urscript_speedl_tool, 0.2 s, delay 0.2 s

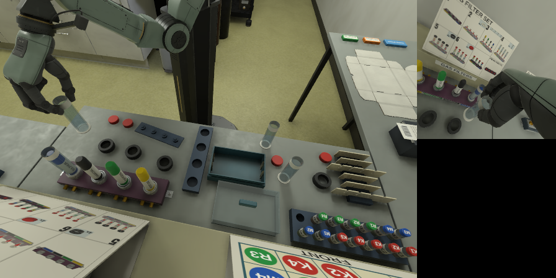R -385 367 372, 0 100 1, -44 1 -90, 27, tips 19 32 149, 31 78 150, 8 77 150, -14 52 68. Base. Camera 622, 1 82 57, 100 -2 0

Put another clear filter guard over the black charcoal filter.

speedl(in_tool([0.148, 0.155, -0.056, -0.01, 0.00, 0.00]), a=5)
rq_move(229)
set_thumb([0.000, 0.000, 0.000])
set_index([0.000, 0.000, 0.000])
set_middle([0.000, 0.000, 0.000])
set_ring([0.000, 0.000, 0.000])
set_base([0.000, 0.000, 0.00])
